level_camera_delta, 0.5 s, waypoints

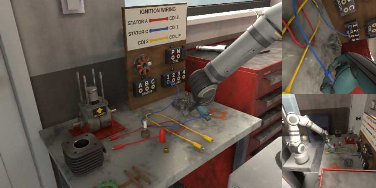R 209 396 694, 43 90 7, -17 0 98, 2, tips 15 28 90, 17 48 91, 6 37 52. Base. Camera 440, -2 39 92, 100 5 0

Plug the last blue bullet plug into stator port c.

R464420525513459510498t501506498i500493496m500500500 B500500500
